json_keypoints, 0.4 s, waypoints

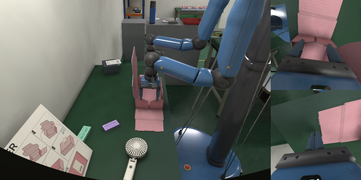R 461 -248 48, 0 0 -100, -18 98 0, 4. L 383 174 88, 2 0 -100, 98 18 2, 78. Base. Camera 257 919 648, 22 -80 -56, -97 -26 -1
{"right": {"points": [461.7, -248.5, 167.6, 463.6, -260.1, 47.5, 459.2, -236.6, 47.6]}, "left": {"points": [380.6, 173.8, 207.8, 431.0, 182.9, 88.8, 334.9, 164.8, 86.9]}, "base": [0.0, 0.0, 0.000]}

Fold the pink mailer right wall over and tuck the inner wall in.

{"right": {"points": [466.2, -242.5, 139.5, 468.6, -255.8, 19.5, 463.4, -229.3, 19.5]}, "left": {"points": [383.4, 175.0, 200.7, 431.9, 183.3, 80.8, 335.5, 165.5, 80.6]}, "base": [-0.2, -0.1, 0.000]}
